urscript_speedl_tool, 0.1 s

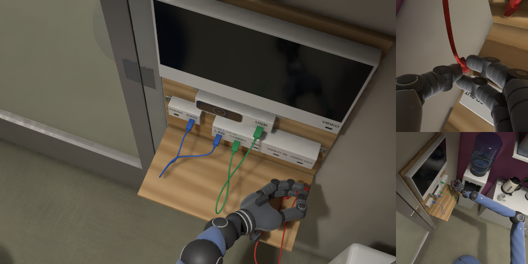R 265 1249 422, 79 35 50, -61 37 70, 0, tips 0 -10 174, 15 14 177, -15 2 173. Base. Camera 1398, 1 90 43, 100 -1 0

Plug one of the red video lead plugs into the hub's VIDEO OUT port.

speedl(in_tool([-0.079, 0.037, -0.034, 0.03, -0.36, -1.41]), a=5)
rq_move(255)
set_thumb([0.000, 0.000, 0.000])
set_index([0.000, 0.000, 0.000])
set_middle([0.000, 0.000, 0.000])
set_base([0.000, 0.000, 0.00])
